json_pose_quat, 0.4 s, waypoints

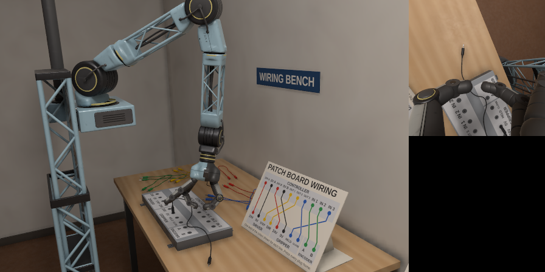R 341 -304 167, -30 -18 -94, -86 47 18, 16, tips 0 -21 158, 30 125 157, 0 18 160, -30 122 160. Base. Camera -149 -1488 765, 39 89 -24, 91 -42 -5
{"arm": {"position": [0.341, -0.304, 0.167], "rotation": [0.178, 0.514, -0.839, 0.000], "gripper": 0.016, "thumb": [0.000, -0.021, 0.158], "index": [0.030, 0.125, 0.157], "middle": [0.000, 0.018, 0.160], "ring": [-0.030, 0.122, 0.160]}, "base": [0.000, 0.000, 0.000]}

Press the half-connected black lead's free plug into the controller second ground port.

{"arm": {"position": [0.333, -0.386, 0.116], "rotation": [0.328, 0.474, -0.812, 0.090], "gripper": 0.017, "middle": [0.000, 0.019, 0.160], "ring": [-0.030, 0.125, 0.156]}}
